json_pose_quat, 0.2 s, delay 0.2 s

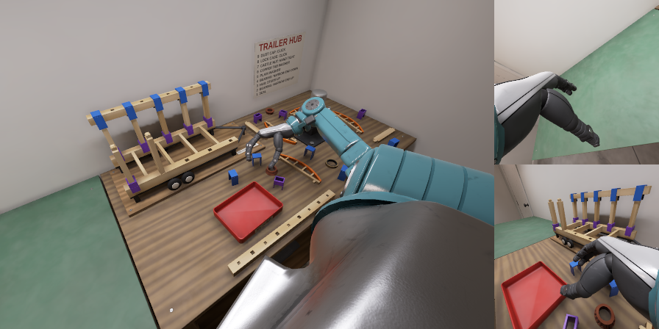R 357 -499 102, -10 73 -68, 98 18 6, 58, tips 15 10 124, 21 83 126, 5 83 126. L 471 378 242, 0 0 -100, -100 0 0, 96, tips 15 12 123, 21 -106 124, 4 -106 125. Base. Head -54 44. Camera 98 -67 563, 42 -59 -69, -81 -58 0
{"right": {"position": [0.357, -0.499, 0.102], "rotation": [0.290, -0.578, -0.712, -0.274], "gripper": 0.058, "thumb": [0.015, 0.010, 0.124], "index": [0.021, 0.083, 0.126], "middle": [0.005, 0.083, 0.126]}, "left": {"position": [0.471, 0.378, 0.242], "rotation": [0.000, 0.707, -0.707, 0.000], "gripper": 0.096, "thumb": [0.015, 0.012, 0.123], "index": [0.021, -0.106, 0.124], "middle": [0.004, -0.106, 0.125]}, "base": [0.000, 0.000, 0.000], "head": [-0.949, 0.760]}

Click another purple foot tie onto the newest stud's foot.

{"right": {"position": [0.297, -0.542, 0.070], "rotation": [0.245, -0.563, -0.768, -0.181], "middle": [0.005, 0.084, 0.126]}, "left": {"rotation": [0.000, 0.707, -0.707, -0.001]}}
